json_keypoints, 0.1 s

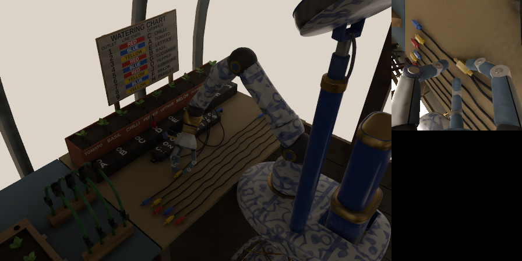R 447 191 34, -18 61 -77, -7 -79 -60, 35, tips 0 -25 146, 23 13 146, -22 13 147. Base. Camera -322 887 1037, 55 -57 -62, -73 -68 -1
{"arm": {"points": [468.8, 118.3, 126.9, 448.8, 212.7, 50.6, 444.8, 169.2, 17.5], "thumb": [0.0, -24.6, 146.4], "index": [22.6, 13.2, 146.4], "middle": [-22.2, 12.7, 146.5]}, "base": [0.0, 0.0, 0.000]}

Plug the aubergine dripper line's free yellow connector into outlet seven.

{"arm": {"points": [469.1, 119.3, 115.7, 448.8, 210.6, 37.0, 445.5, 173.3, 8.6], "thumb": [0.0, -20.7, 146.4], "index": [19.5, 11.7, 146.4], "middle": [-19.0, 11.1, 146.5]}, "base": [-0.1, 0.0, 0.000]}
